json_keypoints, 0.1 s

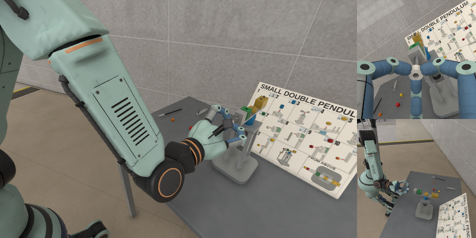R 476 -271 276, 100 -4 1, -1 -49 -87, 14, tips 0 -16 132, 13 7 132, -12 7 132. Base. Camera 104 -416 529, 61 56 -56, 69 -72 4
{"arm": {"points": [355.7, -266.2, 274.6, 475.7, -262.3, 290.9, 475.4, -279.2, 260.9], "thumb": [0.0, -16.5, 131.6], "index": [13.3, 7.1, 131.7], "middle": [-12.3, 6.6, 131.8]}, "base": [0.0, 0.0, 0.000]}

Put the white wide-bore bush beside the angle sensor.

{"arm": {"points": [361.3, -266.3, 274.7, 481.3, -265.9, 284.6, 481.1, -275.8, 267.2], "thumb": [0.0, -12.0, 128.9], "index": [6.2, 2.3, 126.7], "middle": [-4.2, 2.5, 126.4]}}
